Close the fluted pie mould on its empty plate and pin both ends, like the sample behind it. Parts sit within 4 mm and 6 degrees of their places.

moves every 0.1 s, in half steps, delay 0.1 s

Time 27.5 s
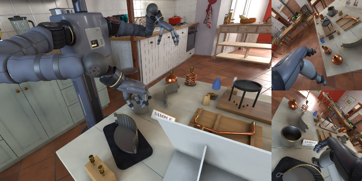C527 R501567366507600502596493525021t515529624i523565626m507565625r490540566l479539560e397517345 L549536484500600500413500549096t515512623i521394624m504394625r488393622l472396602e524524568

R558482580501534496500
R557486582501534496500
R557490582501534496500
R555494583499536496500e597520518
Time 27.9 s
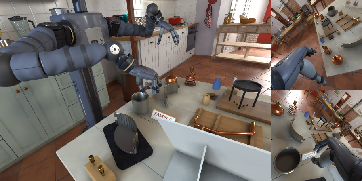C527 R514564384510600500600490501021t515529624i523565626m507565625r490540566l479539560e413520346 L549536484500600500413500549096t515512623i521394624m504394625r488393622l472396602e524524568

R554498585499534496500e604520528
R552500586499534496500e608524540
R550504586501534496500e610526552
R548508587499534496500
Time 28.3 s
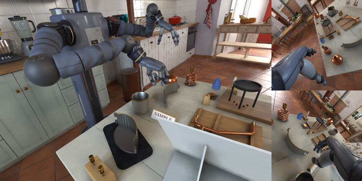C527 R526564403512599497596488475021t515529624i523565626m507565625r490540566l479539560e437525355 L549536484500600500413500549096t515512623i521394624m504394625r488393622l472396602e524524568

R545512584499534496500
R538518576499534496500
R532524565499530498500
R521526544497524499500e550516555
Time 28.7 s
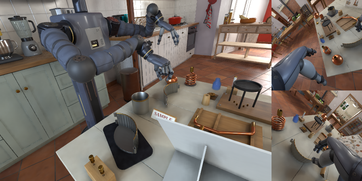C527 R535568419513599493587485452021t515529624i523565626m507565625r490540566l479539560e456532371 L550536484500600500413500549096t515512623i521394624m504394625r488393622l472396602e524524568

R510528524497518499500e529512537
R503516509499510498500
hold
hold
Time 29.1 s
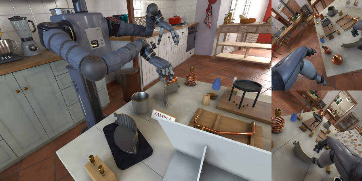C527 R536571422513599491582484445021t515529624i523565626m507565625r490540566l479539560e460533376 L550536484500600500413500549096t515512623i521394624m504394625r488393622l472396602e524524568

hold
R500520500
R499540503
R499550503
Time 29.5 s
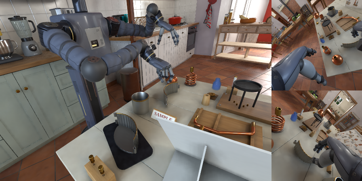C527 R536576423513599491582484445021t515529624i523565626m507565625r490540566l479539560e460536376 L550536484500600500413500549096t515512623i521394624m504394625r488393622l472396602e524524568

R498550501
R498546501e495516504
R500536500
R500522500
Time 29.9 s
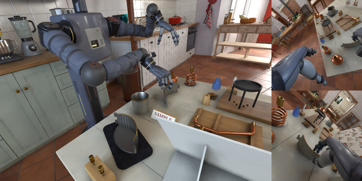C527 R536586423513599491582484445021t515529624i523565626m507565625r490540566l479539560e458540377 L549536484500600500413500549096t515512623i521394624m504394625r488393622l472396602e524524568

hold
hold
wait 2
Rt500504500i500495500m500496500
Rt500505500i500494500m500495500
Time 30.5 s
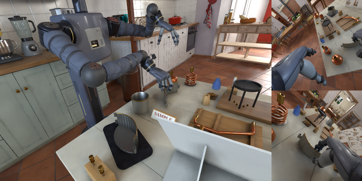C527 R536587423513599491582484445019t515530624i524564626m507564625r490540566l479539560e458540377 L550536484500600500413500549096t515512623i521394624m504394625r488393622l472396602e524524568

Rt500505500i500494500m500495500
Rt500505500i500493500m500495500
Rt500504500i500494500m500495500
Rt500504500i500493499m500495500
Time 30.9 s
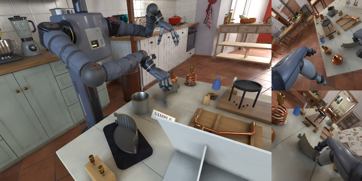C527 R536587423513599491582484445006t515536624i524556626m507557625r490540566l479539560e458540377 L550536484500600500413500549096t515512623i521394624m504394625r488393622l472396602e524524568

Rt500505500i500498499m500495500
Rt500505500m500495500
Rt501506498i499496499m500498499l500500499
Rt501512495i498491497m499495496r500500497l500500498
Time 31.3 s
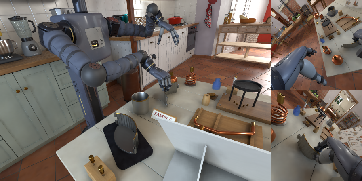C527 R536586423513599491582484445001t515538625i524554626m507554626r490540566l479539560e458540377 L549536484500600500413500549096t515512623i521394624m504394625r488393622l472396602e524524568

Rt502518492i497489496m499492494l501500497
Rr500500497
Rt502518493i498490496m499492496r500500497l501500497
Rr500500497
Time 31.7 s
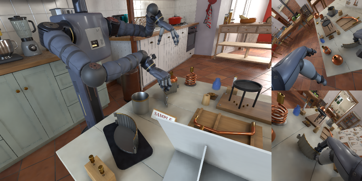C527 R536587423513599491582484445000t515539624i523553625m507554625r490540562l479539556e458540377 L550536484500600500413500549096t515512623i521394624m504394625r488393622l472396602e524524568

Rr500500497l500500498
R500494500r500500497l500500498
R499466498500498500500
R496436495500492500500r500501497l500501498
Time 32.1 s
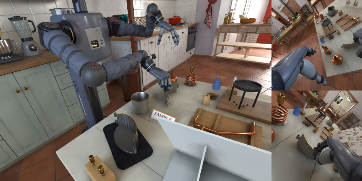C527 R536584423513599491582484445000t515539624i524552625m506554625r491540559l479539554e458539377 L550536484500600500413500549096t515512623i521394624m504394625r488393622l472396602e524524568

R488418477500482500500e483452457
R476412453500474500500e458444432
R461422435500468500500r499501499l500501499e430448418
R451440424500466500500e409456417
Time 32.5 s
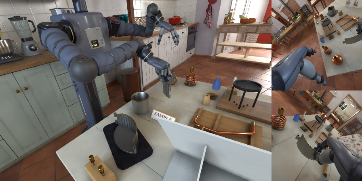C527 R531566414515599494591484461000t515539624i524552625m506554625r490541557l479540552e450528363 L550536484500600500413500549096t515512623i521394624m504394625r488393622l472396602e524524568

R444454415500468500500e389462421
R440464415500470500500r500502499l500501499e380464433
R436470416500470500500
R431478415501472502500
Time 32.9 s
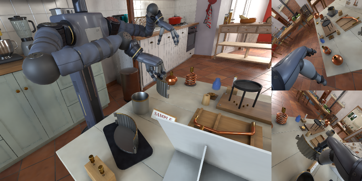C527 R518558395516599497597484484000t515539624i524552625m506554625r490543556l478542551e424520349 L550536484500600500413500549096t515512623i521394624m504394625r488393622l472396602e524524568

R430484416500474500500
R428490417500474500500
R426494417500474500500
R426498419500474500500
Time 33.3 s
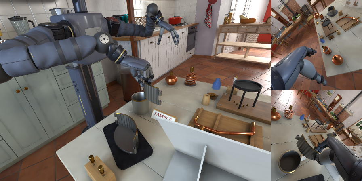C527 R502555377516599500599484504000t515539624i524552625m506554625r490543556l478542551e396514345 L549536484500600500413500549096t515512623i521394624m504394625r488393622l472396602e524524568

R424506420501476502500
R424512420501476502500
R424518424500476500500
R425524428500476500500
